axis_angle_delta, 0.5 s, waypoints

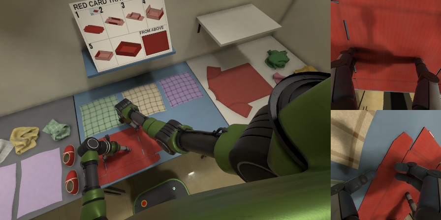R 548 -14 11, -31 -19 -93, -79 -49 37, 35, tips 0 -27 130, 12 25 130, -12 25 130. L 424 132 16, 0 1 -100, -3 -100 -1, 126, tips 0 75 145, 12 -74 147, -12 -74 146. Base. Camera 91 -27 939, 46 -21 -86, -41 -91 0

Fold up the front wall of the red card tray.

right position: -0.7 -0.1 -0.3; rotation: -0.41 0.91 0.11 0.5; gripper: 3.5; thumb: 0.0 0.0 0.1; index: 0.0 0.0 0.0; middle: 0.0 0.0 0.0
left position: -0.1 0.0 -1.0; rotation: -0.88 0.46 -0.07 0.8; gripper: 11.7; thumb: 0.0 -0.4 0.2; index: 0.0 0.7 0.2; middle: 0.0 0.9 0.3
base: 0.0 0.0 0.0
